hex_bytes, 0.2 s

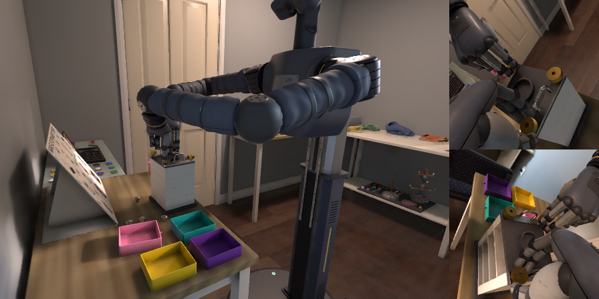R -178 242 909, 0 100 0, 6 0 -100, 20, tips 15 29 124, 24 64 125, 6 64 125, -10 42 56, -22 42 51. L -181 243 761, 0 100 0, 6 0 -100, 20, tips 16 -29 125, 24 -64 126, 7 -64 125, -9 -42 57, -21 -41 52. Base. Camera 437, 1 26 97, 100 -3 0

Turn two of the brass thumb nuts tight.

8008008008167F2408BDB7FE7DA80480481980080081D7FE8008008008008008007FC7FD7FC801800405BD58058298058037DE8038007E0803800800800800800800800800800
